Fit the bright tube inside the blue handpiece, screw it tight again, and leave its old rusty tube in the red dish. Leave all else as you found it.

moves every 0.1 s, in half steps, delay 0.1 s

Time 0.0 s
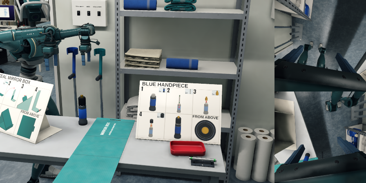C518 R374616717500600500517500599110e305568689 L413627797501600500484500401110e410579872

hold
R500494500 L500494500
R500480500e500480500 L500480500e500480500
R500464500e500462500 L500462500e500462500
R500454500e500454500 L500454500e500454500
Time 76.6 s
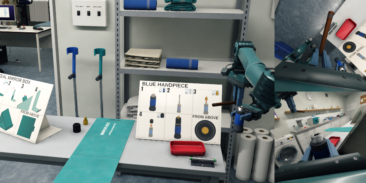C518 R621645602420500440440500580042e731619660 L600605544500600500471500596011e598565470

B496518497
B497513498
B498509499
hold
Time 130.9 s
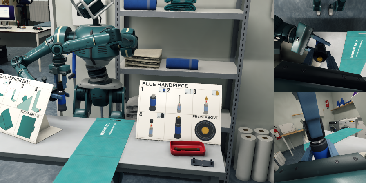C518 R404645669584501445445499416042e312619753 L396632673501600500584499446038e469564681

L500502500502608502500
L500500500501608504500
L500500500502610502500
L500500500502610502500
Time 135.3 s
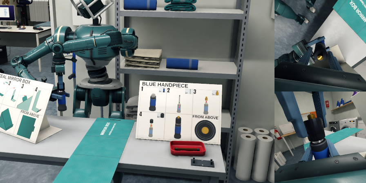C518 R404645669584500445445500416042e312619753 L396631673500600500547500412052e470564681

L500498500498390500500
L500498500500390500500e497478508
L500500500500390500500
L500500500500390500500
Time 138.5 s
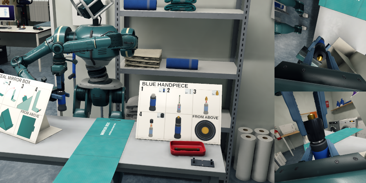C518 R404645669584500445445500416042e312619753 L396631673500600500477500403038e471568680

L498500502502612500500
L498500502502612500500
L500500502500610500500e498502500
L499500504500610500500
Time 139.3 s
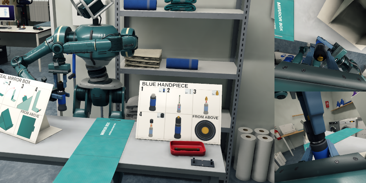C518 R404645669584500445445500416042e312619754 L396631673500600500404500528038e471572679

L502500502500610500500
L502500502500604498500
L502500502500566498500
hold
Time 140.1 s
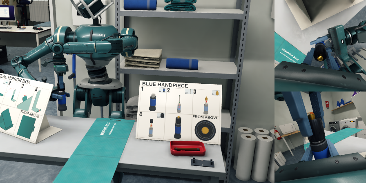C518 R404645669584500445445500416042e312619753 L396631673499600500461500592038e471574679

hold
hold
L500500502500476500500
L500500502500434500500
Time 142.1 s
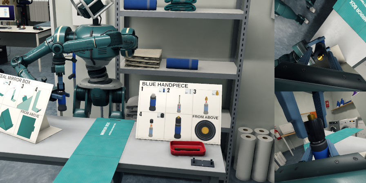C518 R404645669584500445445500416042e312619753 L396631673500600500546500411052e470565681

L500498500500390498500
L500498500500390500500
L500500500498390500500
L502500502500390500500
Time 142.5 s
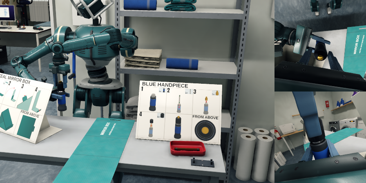C518 R404645669584500445445500416042e312619753 L396631673500600500593500463052e469562681

L500500502500390500500
L500500500500390498500
L500498500500390498500
L500498502500390500500
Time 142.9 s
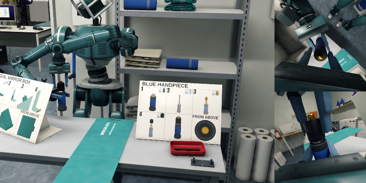C518 R404645669584500445445500416042e312619753 L396631673500600500587500550052e468558683

L500498500500390500500
L502500500500390500500
L500500500500414500500
L500500502500456500500
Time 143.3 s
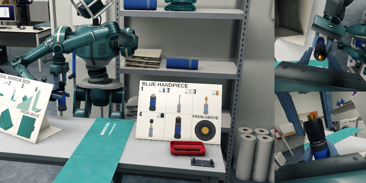C518 R404645669584500445445500416042e312619753 L396631673500600500535500594052e467555685

hold
hold
L500500502500502500460
L500500502500502500460
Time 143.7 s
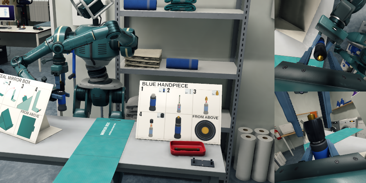C518 R404645669584500445445500416042e312619753 L396631673500600500525500597052e467553685

L500500502500500500460
L502500500500500500460
hold
hold
L500500500500524500500
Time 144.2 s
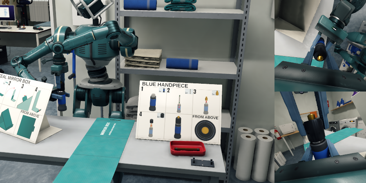C518 R404645669584500445445500416042e312619753 L396631673500600500525500597039e467553685

L500500500500566500500
L500500500500598500500
L502500500500608500500
L502500500500612500500e503516492
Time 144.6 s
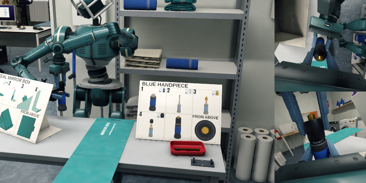C518 R404645669584500445445500416042e312619753 L396631673500600500569500572039e468557683

L500500500500610500500
L500500500500610500500
L500500500500610500500
L500500500500610500500
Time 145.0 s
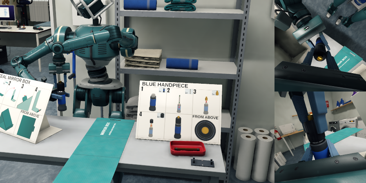C518 R404645669584500445445501416042e312619753 L396631673500600500600500510039e469560682

L500500500500610500500
L500500500500612500500
L500500500500610500500
L500500500500610500500
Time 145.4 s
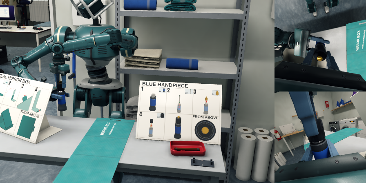C518 R403645669584500445445501416042e312619753 L396631673500600500576500435039e470564681

L500500500500610500500
L500500500500610500500
L500502500500610500500
L500500502500610500500
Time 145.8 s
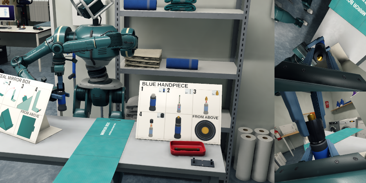C518 R403645669584499445445501416042e312619754 L396631673500600500497500400039e471568680

L500500502500612500500e502508498
L498500502500610500500
L498500502500612500500
L500502502502610500500
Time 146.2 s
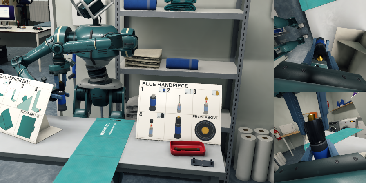C518 R404645669584499445445500416042e312619754 L396631673500600499432500426039e471569679

L500502502502610500500
L500500502500610500500
L500500502500610500500
L500500502502612500500
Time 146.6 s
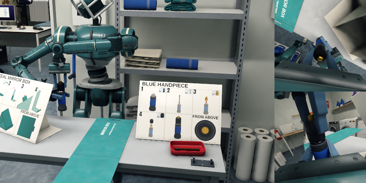C518 R404645669584500445445500416042e312619754 L396631673500600499400500508039e471572679

L502500502502610500500
L502500502500610500500
L502502502500610500500
L500502502500586500500
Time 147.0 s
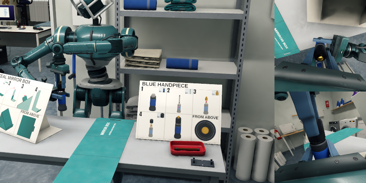C518 R404645669584500445445500416042e312619753 L396631673499600499429500570039e471574679

L502500502502544498500
L502500500
hold
L502500502500500500500
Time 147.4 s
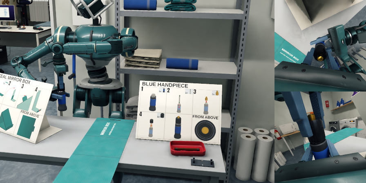C518 R404645669584500445445500416042e312619753 L396631673500600500461500592039e471575679

hold
hold
L502500502500500498513
hold
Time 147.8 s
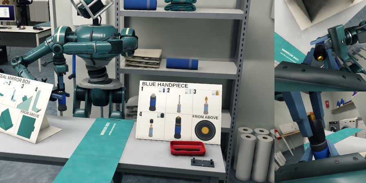C518 R404645669584500445445500416042e312619753 L396631673499600500462500592039e471575679

L500500500
hold
L500500500500476500500e502494500
L500500502500436500500
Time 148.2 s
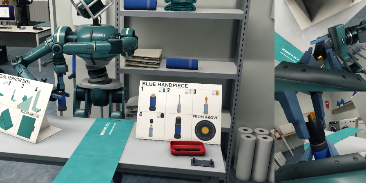C518 R404645669584500445445500416042e312619753 L396631673500600500460500592052e471574679

L500500500500406500500
L500500500500396500500
L500500500500396500500
L500500500500396500500
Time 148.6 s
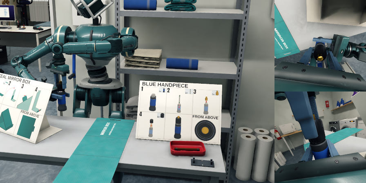C518 R404645669584500445445500416042e312619753 L396631673500600500412500548052e471573679

L500498500500396500500e502486502
L500498500500396500500
L502500502500396500500
L500500502500396500500
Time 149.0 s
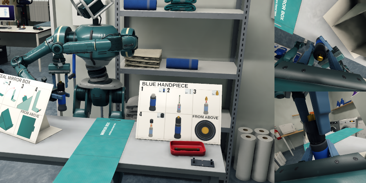C518 R404645669584500445445500416042e312619753 L396631673500600500401500483052e471571679

L500498500500396500500
L500498500500396498500
L500500500500396498500
L500500500500396500500
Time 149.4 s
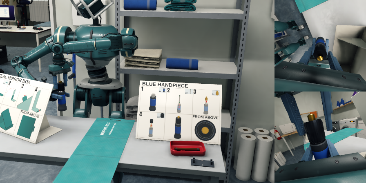C518 R404645669584500445445500416042e312619753 L396631673500600500448500415052e470569680

L500500500498396500500
L502500500498396500500
L500500502500418500500e497484504
L500498500500460500500
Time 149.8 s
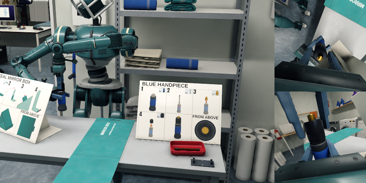C518 R404645669584500445445500416042e312619753 L396631673500600500520500402052e470566680

L500498500500490500500
hold
L502500500500500500460
L500500502500500500460
L500500502500500500460
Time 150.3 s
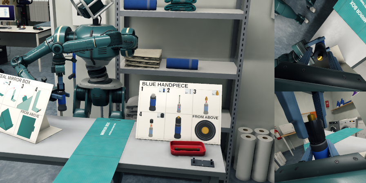C518 R404645669584500445445500416042e312619753 L396631673500600500530500404052e470566680

hold
hold
L502500500500500500460
L500500500500500500490
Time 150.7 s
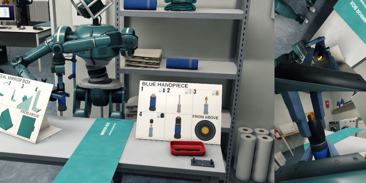C518 R404645669584500445445500416042e312619753 L396631673500600500530500404039e470566680

L500500500500500500490
L500500500500522500490
L500500502500558500500
L502500502500584500500
L502500500500594500500
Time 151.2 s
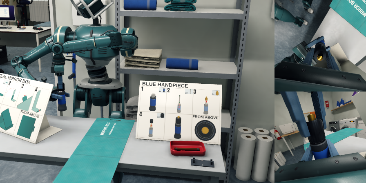C518 R404645669584500445445500416042e312619753 L396631673500600500511500401038e470567680

L500500500500594500500
L500500500502594500500
L500500500502594500500
L500500500500596500500
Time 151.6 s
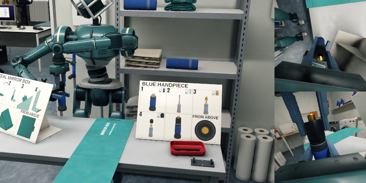C518 R404645669584500445445500416042e312619753 L396631673500600500446500416038e471569679

L500500502500596500500
L502500502500594500500
L500500500500586500500
L500500500502566500500
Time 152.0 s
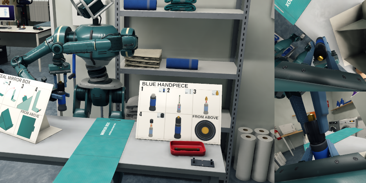C518 R404645669584500445445500416042e312619753 L396631673500600499402500478038e471572679

L500500500502552500500
L500500500500548500500
L500500500500548500500
L500500502500548500500
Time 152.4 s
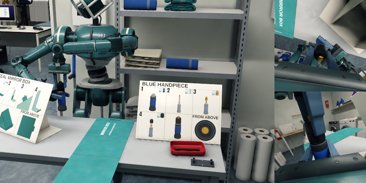C518 R404645669584500445445501416042e312619753 L396631673500600500401500513038e471572679

L500500500500548500500
L500500500500550500500
L500500502500538500500
L502500502500520500500
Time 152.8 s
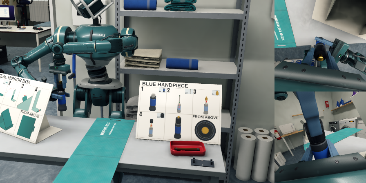C518 R404645669583500445445500417042e312619754 L396631673500600500413500549038e471573679

hold
hold
L500500502
L500500502500514500500
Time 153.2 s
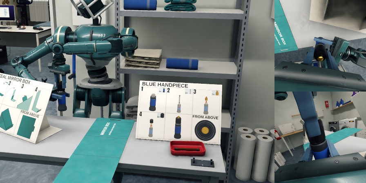C518 R404645669583500445445500417042e312619754 L396631673500600500415500553038e471573679

L500500502500534500500
L500500502500548500500
L502500502500554500500
L502500500500544500500
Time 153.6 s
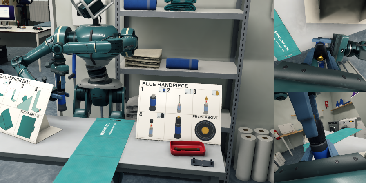C518 R404645669583500444444500417041e312619754 L396631673500600500430500571038e471574679

L500498500500522500500
R500498502500498500490
hold
hold
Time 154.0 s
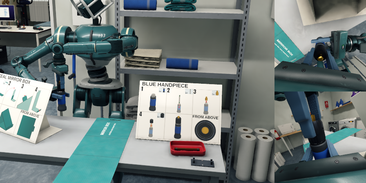C518 R404645669583500444444500417040e312619754 L396631673499600500440500580038e471574679

L502500500
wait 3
L502498500500504498522
hold
R500498500
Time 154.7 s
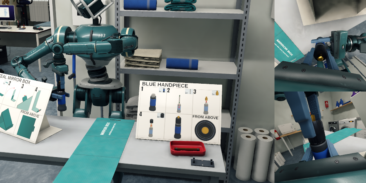C518 R404645669583500445445500417040e312619754 L396631673500600500441500581042e471574679

hold
hold
hold
L500482500
L500450500
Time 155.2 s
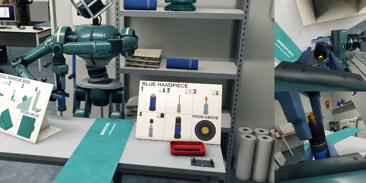C518 R404645669584500445445500416040e312619753 L396631673500600500442500581060e471574679

L506428501500500500530
L516428501
L540446501
L573468501e573476491
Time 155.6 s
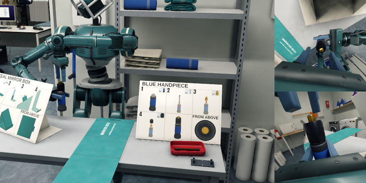C518 R404645669584500445445500416040e312619753 L397619673500600500442500581068e472568679

L598482499
L606488501
L608490501
L608490501
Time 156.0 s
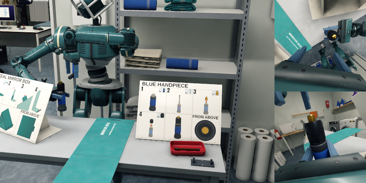C518 R404645669584500445445500416040e312619753 L418613673500600499442500581090e496565678

L608490501
L608490501
L608490501e602500531
L608490501
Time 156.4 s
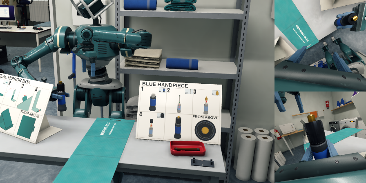C518 R404645669584500445445500416040e312619753 L438612673500600499442500581090e513566680

L583492503502500500500
L540496501
L510500500
hold
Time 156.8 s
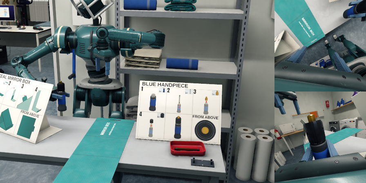C518 R404645669584500445445500416040e312619753 L455610673499600500442499581090e528566687

hold
R537502486500496498500
R572508472500490498500
R592510466500488500500
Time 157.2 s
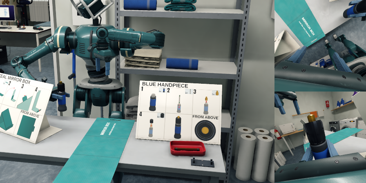C518 R408645667585499447447500415040e316623748 L454610674500600500442500581090e528566686

R590512465500488500500
R587510467500488500500
R583512468500488500500
R566520473500492500500e550512446
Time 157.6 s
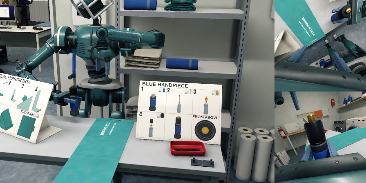C518 R425648661589499454454500411040e324627736 L454610673500600500442500581090e528566686

R546532482500494500500
R522540492
R507542497
R500536500
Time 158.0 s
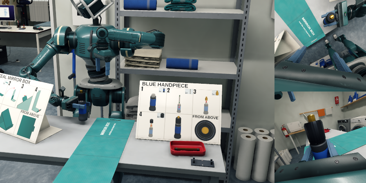C518 R436654657591499459459500409040e334630728 L454610673500600500442500581090e528566686

R500522500
R500508500
R500502500
hold
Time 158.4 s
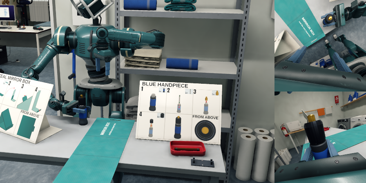C518 R436660657591499459459500409040e336633729 L454610673500600500442500581090e528566686

hold
R500500500500500500532
R495498503500500500540
R476498512500500500540
R453502522500500500540
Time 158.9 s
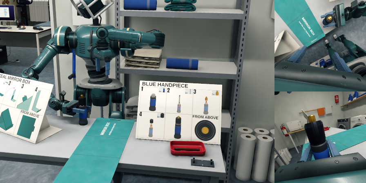C518 R435659657591499459459500409050e335632729 L454610673500600500442500581090e528566686

R442502526
R442500526
R440492528e458476531
R440486528e456470533
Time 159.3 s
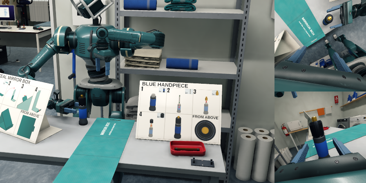C518 R423659663591499459459500409090e325628737 L454610673500600500442500581090e528566686

R444478527e458470531
R453476524e464472528
R465480516e474476520
R478486510
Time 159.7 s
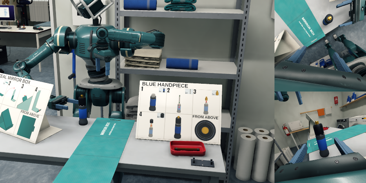C518 R412655668591499459459500409090e317622743 L454610673500600500442500581090e528566686

R489492506
hold
R498498500
hold
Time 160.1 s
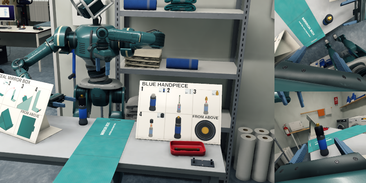C518 R409654669591499459459500409090e316621744 L454610673500600500442500581090e528566686

hold
hold
hold
hold
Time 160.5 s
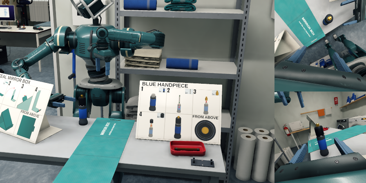C518 R409653669591499459459500409090e316621744 L454610673500600500442500581090e528566686

hold
hold
hold
hold
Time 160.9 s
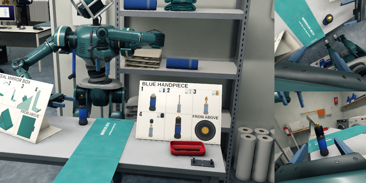C518 R409653669591499459459500409090e316621744 L454610673500600500442500581090e528566686

done
